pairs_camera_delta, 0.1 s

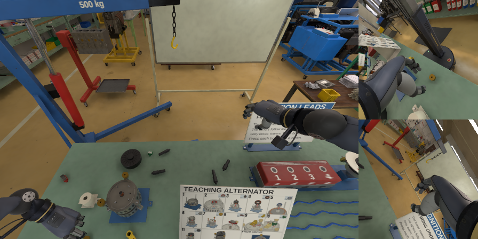R 285 6 552, 5 35 93, -54 -78 32, 39, tips 15 20 124, 24 74 126, 6 74 126, -10 40 66, -21 39 60. L -404 432 549, 1 70 72, -92 -28 28, 45, tips 15 -17 124, 23 -77 125, 7 -77 125, -10 -40 66, -21 -39 60. Base. Camera 1604, 0 -70 -72

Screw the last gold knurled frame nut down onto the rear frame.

R: position x=+0 y=+0 z=+0 grip=-1 thumb thumb_x=+0 thumb_y=+0 thumb_z=+0 index index_x=+0 index_y=+0 index_z=+0 middle middle_x=+0 middle_y=+1 middle_z=+0 ring ring_x=+0 ring_y=+0 ring_z=+0 little little_x=+0 little_y=+0 little_z=+0 | L: position x=+8 y=+34 z=+12 rotation rx=+0.1 ry=-1.3 rz=-1.3 thumb thumb_x=+0 thumb_y=+0 thumb_z=+0 index index_x=+0 index_y=+0 index_z=+0 middle middle_x=+0 middle_y=+0 middle_z=+0 ring ring_x=+0 ring_y=+0 ring_z=+0 little little_x=+0 little_y=+0 little_z=+0 | base forward=+0 left=+0 turn_left=+0.0
